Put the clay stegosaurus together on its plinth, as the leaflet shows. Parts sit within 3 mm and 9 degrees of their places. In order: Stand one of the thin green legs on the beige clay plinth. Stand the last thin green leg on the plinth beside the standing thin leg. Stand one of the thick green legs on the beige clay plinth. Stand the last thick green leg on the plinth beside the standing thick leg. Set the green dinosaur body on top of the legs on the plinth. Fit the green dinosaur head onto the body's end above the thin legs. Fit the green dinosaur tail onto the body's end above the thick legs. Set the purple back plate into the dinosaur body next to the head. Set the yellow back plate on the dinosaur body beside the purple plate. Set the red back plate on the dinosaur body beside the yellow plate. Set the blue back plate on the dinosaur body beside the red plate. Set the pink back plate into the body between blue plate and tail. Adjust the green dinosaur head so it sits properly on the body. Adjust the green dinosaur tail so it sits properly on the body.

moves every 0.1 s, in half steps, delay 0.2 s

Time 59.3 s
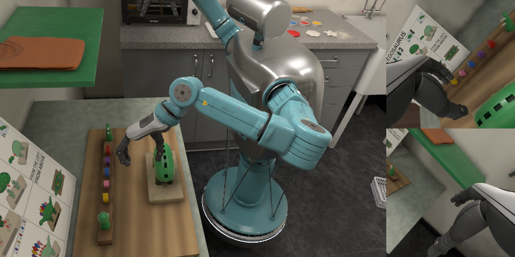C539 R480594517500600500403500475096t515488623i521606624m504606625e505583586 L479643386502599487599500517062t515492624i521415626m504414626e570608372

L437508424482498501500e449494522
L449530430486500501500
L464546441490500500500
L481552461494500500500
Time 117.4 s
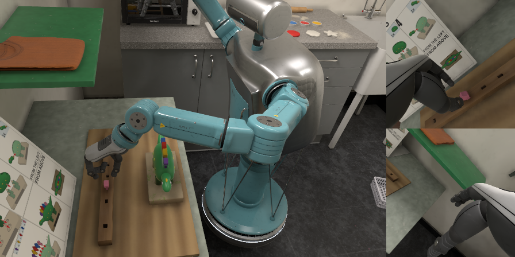C539 R480594517500600500403500475096t515488623i521606624m504606625e506583586 L456657385500600500597500522017t515476624i515430626m506456574e551612378

L500518500t500496500i500507499
L500536500
L500546500500500498500t500496500i500506500
L500540500t500496500i500504500
L500526500i501504500
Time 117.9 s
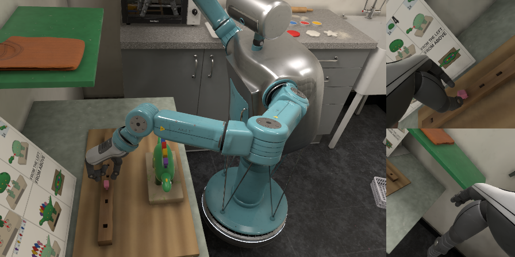C539 R480594517500600500403500475096t515488623i521606624m504606625e506583586 L456660385500600500597500522012t515473624i515435625m506456574e551613378

L500508500t500496500i501506500
Lt500496500
Lt500496500i500505500
Lt500496500i500505500
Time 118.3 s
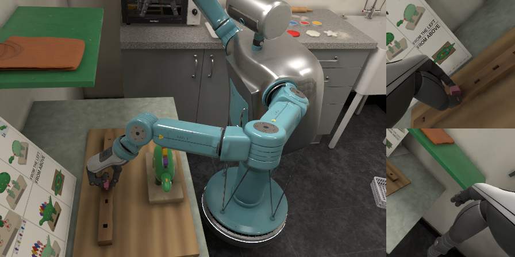C539 R480594517500600500403500475096t515488623i521606624m504606625e506583586 L456666385501600500597499523006t515469624i516440625m506456574e551615377

Lt500498500i500504499
Lt501493498i502508497m500500498
Lt501488496i502512495m500500497
Lt501487496i502512495m500500497
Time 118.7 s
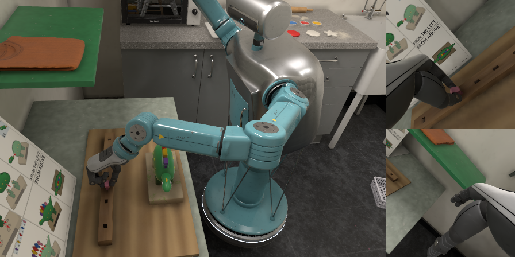C539 R480594517500600500403500475096t515488623i521606624m504606625e506583586 L456666385501600500597499523002t515467625i516443626m506456574e551615377

Lt501486496i502514495m500500497
Lm500500497
Lm500500497
Lt501487496m500500497
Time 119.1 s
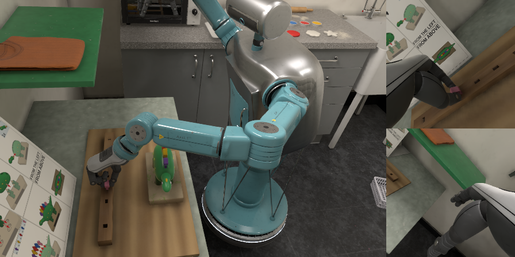C539 R480594517500600500403500475096t515488623i521606624m504606625e506583586 L456666385501600500597499523001t515466624i516444625m506456571e551615377

hold
L500492500m500500497
L500478500
L504456504m500500497
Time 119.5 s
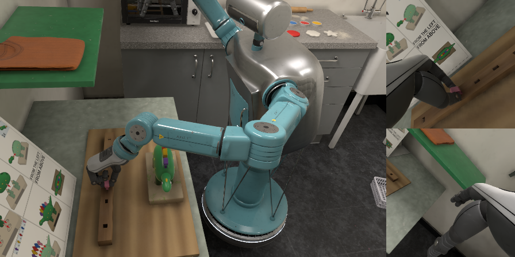C539 R480594517500600500403500475096t515488623i521606624m504606625e506583586 L456666385501600500597499523001t515466624i516444626m506456567e551615377

L510432508e508468504
L523420517
L541422532
L558436544500500498500
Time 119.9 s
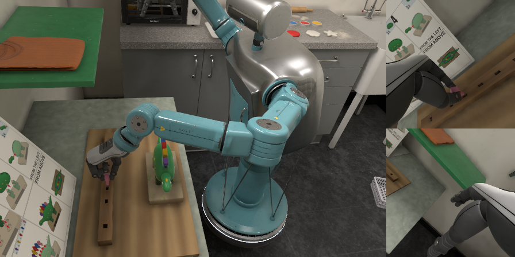C539 R480594517500600500403500475096t515488623i521606624m504606625e506582586 L457657385501600500597499523001t515466624i516444626m506456564e552612378

L566446550
L572454555502500498500e546478490
L574456557
L574460557502502496500
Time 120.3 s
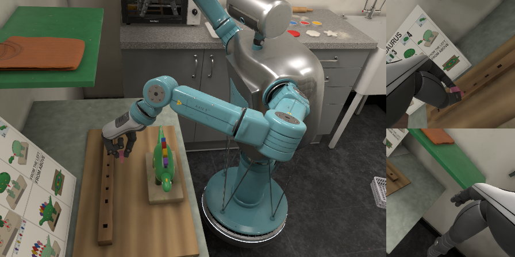C539 R480594517500600500403500475096t515488623i521606624m504606625e506582586 L468643394501600500597499523001t515466624i516444626m506456564e559606376

L574462555
L566482550
L554514540
L535536527
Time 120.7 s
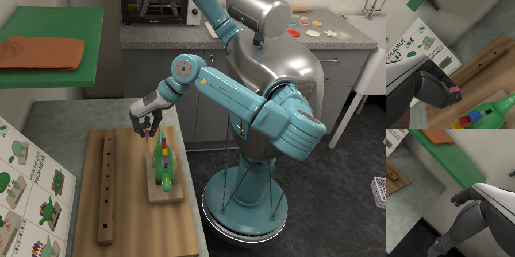C539 R480594517500600500403500475096t515488623i521606624m504606625e506582586 L483634405502600500598498522001t515466624i516444626m506456564e568603374

L517540513e508508496
L504530506
L500514502500500498500
L500504500
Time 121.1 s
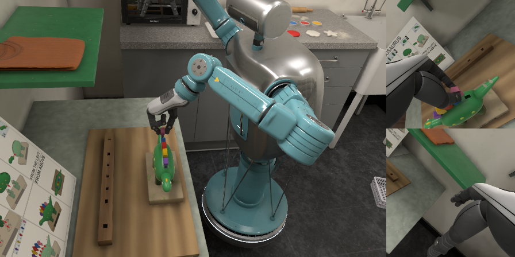C539 R480594517500600500403500475096t515488623i521606624m504606625e506582586 L491638411502600500598498522001t515466624i516444626m506456564e571605373

hold
hold
hold
L500504498
L498508498502500500500
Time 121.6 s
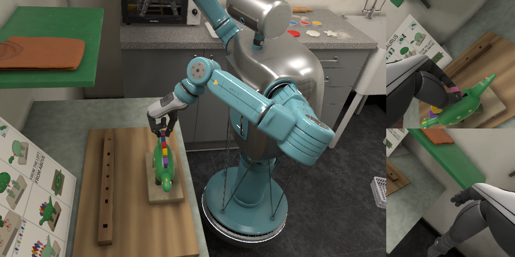C539 R480594517500600500403500475096t515488623i521606624m504606625e506582586 L491641412503600500598497522001t515466624i516444626m506456564e571605373

L500512500
L500512500
L500510500
L500510500
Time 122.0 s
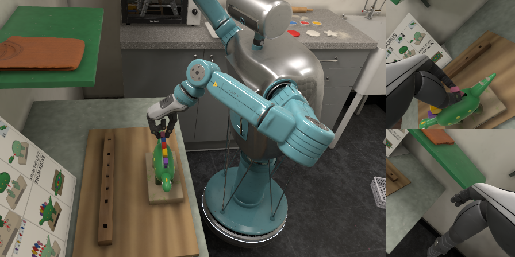C539 R480594517500600500403500475096t515488623i521606624m504606625e506582586 L491643412503600501598496522001t515466624i516444626m506456564e571606372

L500512500
L500512500
L500510500
L500508500
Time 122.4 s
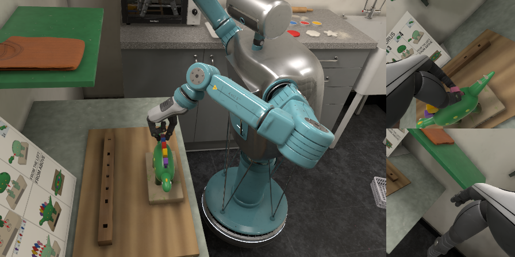C539 R480594517500600500403500475096t515488623i521606624m504606625e506582586 L491645412503600501598497522001t515466624i516444626m506456564e572607372

L500506500
hold
hold
hold
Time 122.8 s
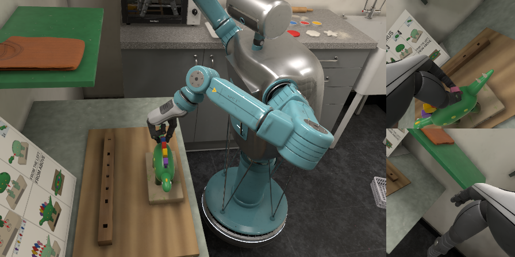C539 R480594517500600500403500475096t515488623i521606624m504606625e506582586 L491647411503600501598497522001t515466624i516444626m506456564e572608372

Lt501490497i502510497m500499499
Lt500497499i500503499m500500499
Lt500501500i500499500m500501500
Lt500501500m500501501
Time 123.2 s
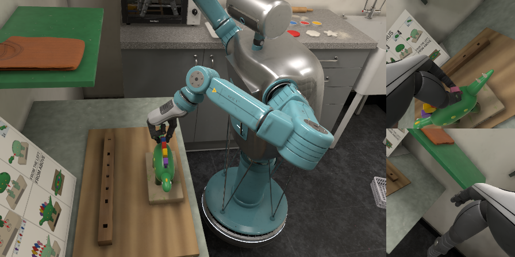C539 R480594517500600500403500475096t515488623i521606624m504606625e506582586 L491647412503600501598497522001t515466624i516444626m506455563e572608372

Lt500502500i500498500
Lt500502500
Lt500506500i499493500m500500501
Lt500510500i499488500m500500505
Lt500513500i499485500m500500504
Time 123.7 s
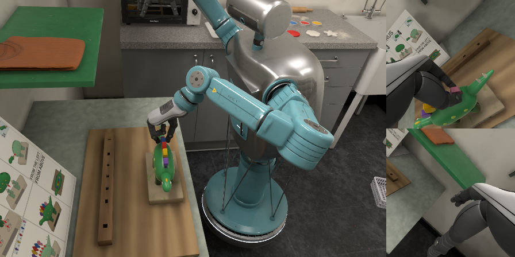C539 R480594517500600500403500475096t515488623i521606624m504606625e506582586 L491647412503600501598497522005t515469625i516442626m506456564e572608372

Lt501508500m500502505
Lt500504500m500502504
Lt500501500m500500505
hold
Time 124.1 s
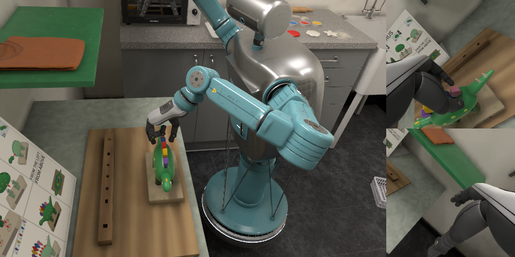C539 R480594517500600500403500475096t515488623i521606624m504606625e506582586 L491647412503600501598497522023t515480625i515427626m506457569e572608372

hold
Lm500499501
hold
L500498500
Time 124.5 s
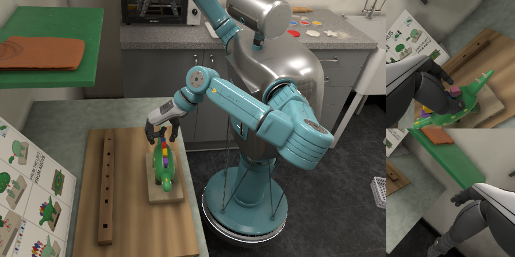C539 R480594517500600500403500475096t515488623i521606624m504606625e506582586 L491647412503600501598497522025t515482625i515425626m506457573e572608372

L500484500
L498464498
L500436490
L501422476e508476508
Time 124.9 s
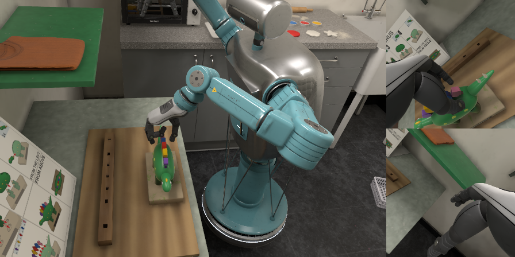C539 R480594517500600500403500475096t515488623i521606624m504606625e506582586 L491646411503600501598496522026t515482625i515425626m506456574e572607372

L510444444498500502500e526496497
L517482413e543528482
L520514397500498504500e551546478
L518532397e551550480
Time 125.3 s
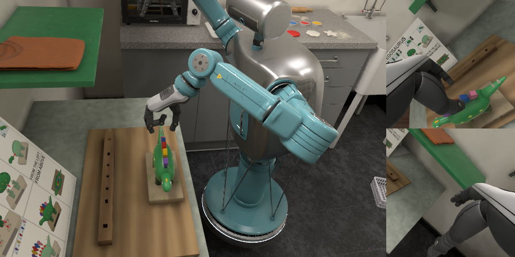C539 R480594517500600500403500475096t515488623i521606624m504606625e506583586 L492633406503600501598497522026t515482625i515425626m506456574e574604372

L516542405498500502500
L517550419498500502500
L510560450
L503564480
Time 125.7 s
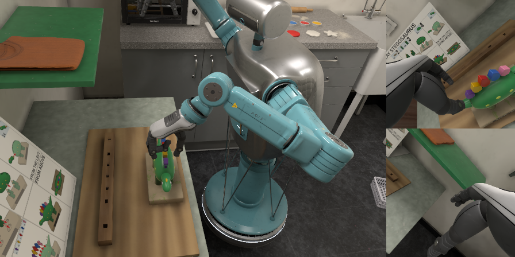C539 R480594517500600500403500475096t515488623i521606624m504606625e506582586 L496638385501600501598499522026t515482625i515425626m506456574e584614368

L500558496
L500544500
L502526500
hold
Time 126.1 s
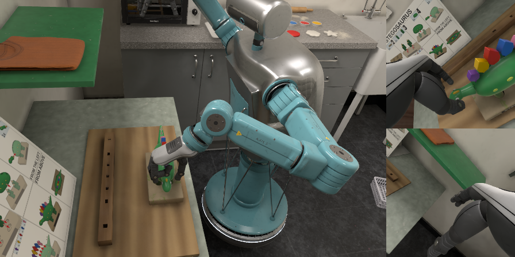C539 R480594517500600500403500475096t515488623i521606624m504606625e506582586 L497650378500600500598500522026t515482625i515425626m506456574e589621367

hold
hold
L498500500t500494500i500507500
hold
L498500500i500508500
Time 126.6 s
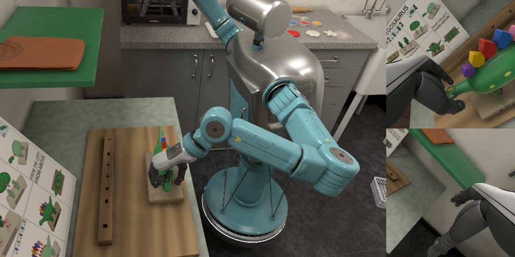C539 R480594517500600500403500475096t515488623i521606624m504606625e506582586 L497654378500600500597500522026t515482625i515425626m506456574e590623367

Lt500495500i500508500
Lt500495500i501508500
Lt500495500i501508500
Lt500495500i501508500
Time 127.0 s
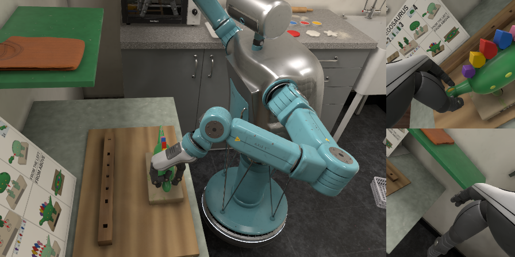C539 R480594517500600500403500475096t515488623i521606624m504606625e506582586 L497654378500600500597500522015t515475625i515434626m506456574e590622367

Lt500499500i500504499
Lt500495498i501507497m500500499
Lt501490497i502510496m500500497
Lt501489497
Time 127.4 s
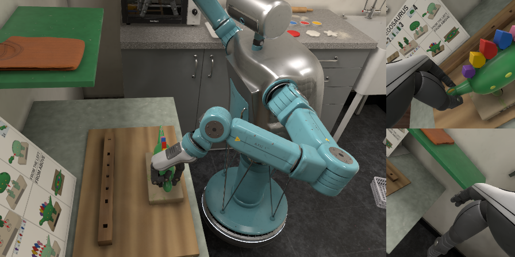C539 R480594517500600500403500475096t515488623i521606624m504606625e506582586 L497654378500600500597500522009t515472625i516440627m506456574e590622367

Lt501488497i501510497m500500497
Lm500500497
Lm500500497
Lm500500497
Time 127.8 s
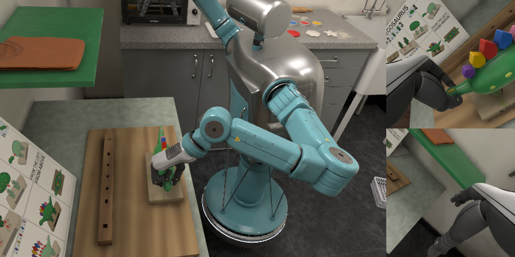C539 R480594517500600500403500475096t515488623i521606624m504606625e506582586 L497654378500600500597500522007t515472624i516442626m506456571e589622367

Li502511496m500500497
L502500502m500500497
Lm500500497
L500498502
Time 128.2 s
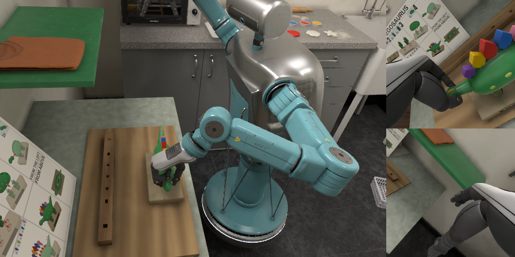C539 R480594517500600500403500475096t515488623i521606624m504606625e506582586 L497654378500600500597500522007t515471624i516442626m507456567e590622367

Lm500499497
hold
hold
hold
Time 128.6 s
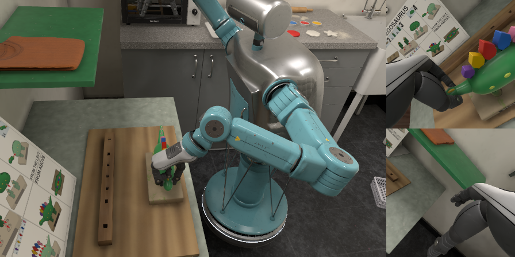C539 R480594517500600500403500475096t515488623i521606624m504606625e506582586 L497653378500600500597500522008t515471624i516442625m507455563e590622367

L502500502
hold
L500500502
hold
hold
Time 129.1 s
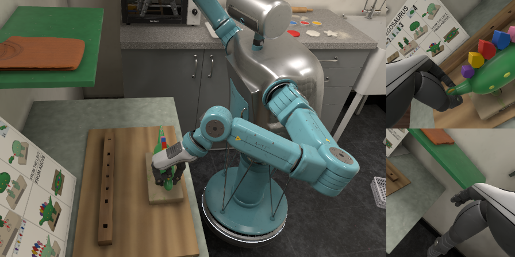C539 R480594517500600500403500475096t515488623i521606624m504606625e506582586 L497653378500600500597500522008t515471624i516442625m507455563e590622367

Lt501491498i501507498
Lt501494499i501504499m500500501
L500500502m500501503
L500500504
Lm500501503
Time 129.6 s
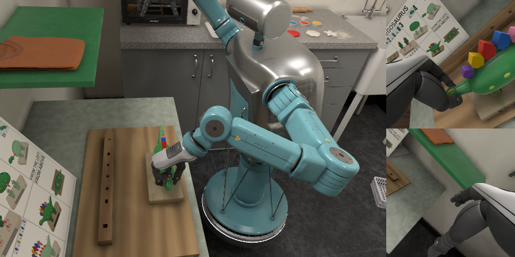C539 R480594517500600500403500475096t515488623i521606624m504606625e506582586 L497653378500600500597500522008t515471624i516441626m507455563e590622367

hold
hold
hold
hold
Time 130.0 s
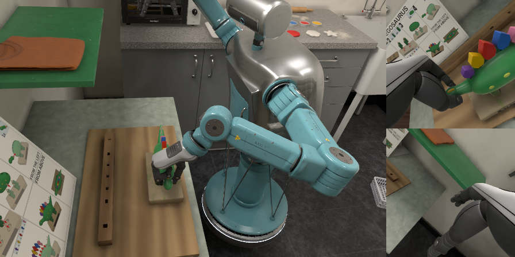C539 R480594517500600500403500475096t515488623i521606624m504606625e506582586 L497653379500600500597500522008t515471624i516441626m507456567e590622367

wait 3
Lt501496499i500505499
Lt500498500i500502500
Lt500501500i500499500
Lt500501500
Lt500502500i500498500
Lt500502500i500498500
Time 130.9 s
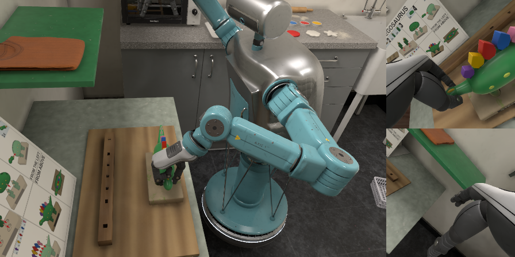C539 R480594517500600500403500475096t515488623i521606624m504606625e506582586 L497653379500600500597500522009t515472625i516440626m507456567e590622367

Lt500505500i499494500m500500501
Lt500508500i499489499m500500502
Lt500505500m500499504
Lt500501500i500495500
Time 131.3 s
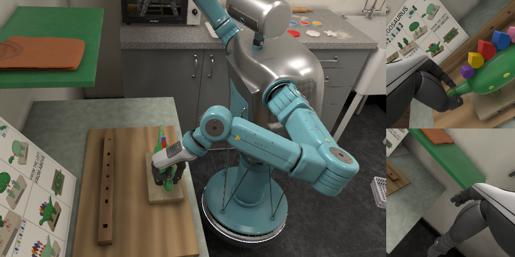C539 R480594517500600500403500475096t515488623i521606624m504606625e506582586 L497653379500600500597500522013t515475625i516437626m507456567e590622367

Lm499501505
hold
Lm500501503
L500486500
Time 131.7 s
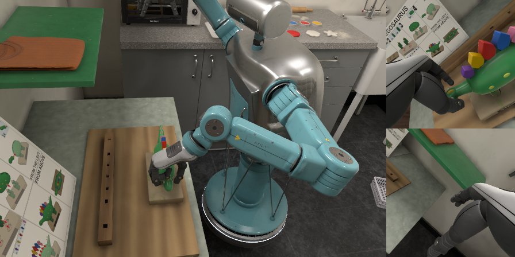C539 R480594517500600500403500475096t515488623i521606624m504606625e506582586 L497653379500600500597500522022t515479625i515428626m507456571e590622367

L500470500
L498444504
L498424512e482462507
L495424538e474454509
